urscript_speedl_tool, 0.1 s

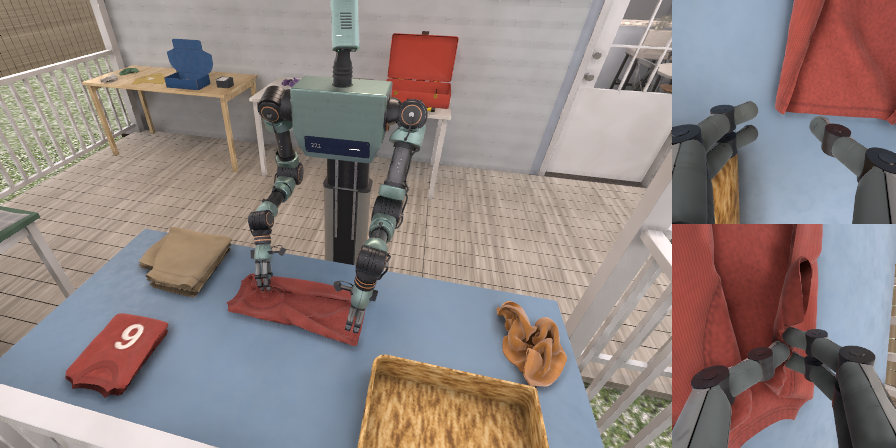R -234 924 882, 10 74 -66, -17 -64 -75, 0, tips 0 -4 141, 12 7 145, -12 6 145. L 64 869 698, -15 99 -3, 23 7 97, 45, tips 0 31 145, 12 -30 146, -12 -31 146. Base. Camera 1761, 1 59 81, 100 -1 0

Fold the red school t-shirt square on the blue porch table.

speedl(in_tool([0.000, 0.000, 0.000, 0.00, 0.00, 0.00]), a=5) # right
rq_move(255) # right
set_thumb([0.000, 0.000, 0.000]) # right
set_index([0.000, 0.000, 0.000]) # right
set_middle([0.000, 0.000, 0.000]) # right
speedl(in_tool([-0.014, 0.009, 0.099, 0.00, 0.00, 0.00]), a=5) # left
rq_move(164) # left
set_thumb([0.000, 0.000, 0.000]) # left
set_index([0.000, 0.000, 0.000]) # left
set_middle([0.000, 0.000, 0.000]) # left
set_base([0.000, 0.000, 0.00])
